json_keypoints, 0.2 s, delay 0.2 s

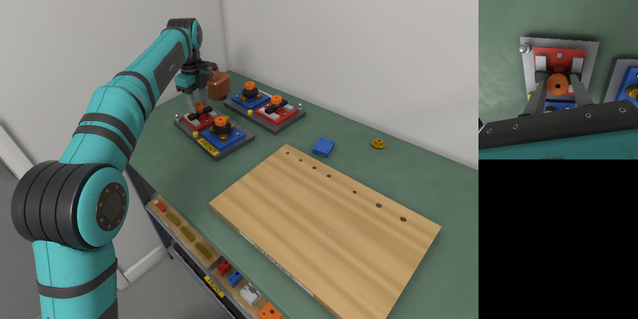R 677 622 75, 0 0 -100, 94 34 0, 43. Camera 359 -126 560, 38 63 -68, 81 -58 -8
{"arm": {"points": [677.7, 621.8, 195.2, 647.7, 611.6, 75.3, 706.9, 632.7, 75.2]}}

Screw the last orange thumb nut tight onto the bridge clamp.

{"arm": {"points": [676.7, 622.4, 230.2, 646.7, 612.1, 110.3, 705.8, 633.2, 110.2]}}
